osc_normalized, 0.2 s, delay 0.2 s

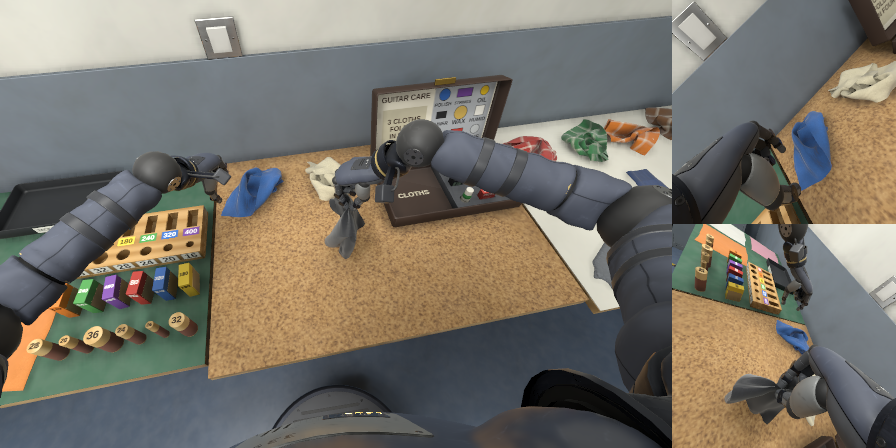R 516 -97 187, 0 0 -100, 55 84 0, 0, tips 14 41 123, 17 54 124, 7 45 63, -10 43 56, -22 41 51. L 653 202 143, 13 -3 -99, -97 22 -13, 32, tips 15 -14 124, 15 -79 125, 6 -44 74, -10 -40 66, -21 -39 60. Base. Head -8 55. Camera 122 -10 691, 57 -8 -82, -14 -99 0

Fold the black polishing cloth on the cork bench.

[0.000, 0.000, 0.000, 0.000, 0.000, 0.000, 1.00, 0.000, 0.000, 0.000, 0.000, 0.000, 0.000, 0.000, 0.000, 0.000, 0.000, 0.000, 0.000, 0.000, 0.000, 0.000, 0.000, 0.000, 0.000, 0.000, 0.000, 0.000, 0.33, 0.000, 0.000, 0.000, 0.000, 0.000, 0.000, 0.000, 0.000, 0.000, 0.000, 0.000, 0.000, 0.000, 0.000, 0.000, 0.000, 0.000, 0.000, 0.000, 0.000]
